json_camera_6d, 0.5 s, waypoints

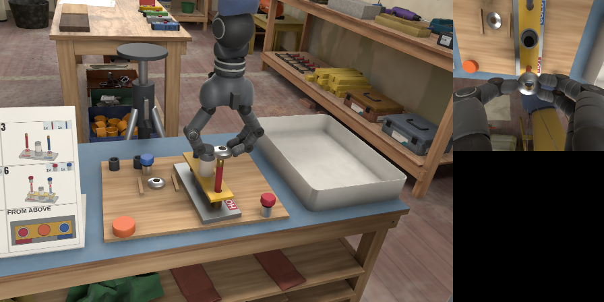R -10 2 819, -9 86 50, 94 -10 34, 34, tips 0 -29 159, 15 27 160, -15 27 160. Camera 582, 9 -86 -50
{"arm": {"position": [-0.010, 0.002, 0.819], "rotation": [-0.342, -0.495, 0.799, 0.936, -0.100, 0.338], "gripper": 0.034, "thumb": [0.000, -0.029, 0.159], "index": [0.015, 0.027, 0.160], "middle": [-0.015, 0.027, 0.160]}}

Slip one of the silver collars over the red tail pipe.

{"arm": {"position": [-0.014, 0.020, 0.832], "rotation": [-0.343, -0.494, 0.799, 0.935, -0.101, 0.339], "gripper": 0.019, "thumb": [0.000, -0.023, 0.156], "index": [0.015, 0.021, 0.158], "middle": [-0.015, 0.021, 0.158]}}
